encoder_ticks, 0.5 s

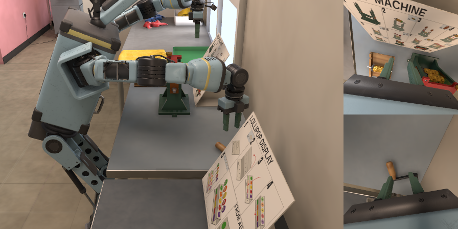R joints 134 50 -121 66 -72 81 82, 585 -461 100, 0 0 -100, 95 32 0, 42. L joints 136 21 -89 62 -76 107 -146, 587 164 300, 1 0 -100, -17 -99 0, 38. Torso joints 431. Base. Camera 161 -1624 762, 15 88 -45, 99 -16 0
3569,2620,666,2802,1232,2967,2982,42,3598,2285,1037,2750,1186,3269,383,38,431,0,0,2048

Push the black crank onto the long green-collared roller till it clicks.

3554,2580,657,2744,1198,2955,2970,42,3598,2285,1037,2749,1186,3269,382,38,431,0,0,2048
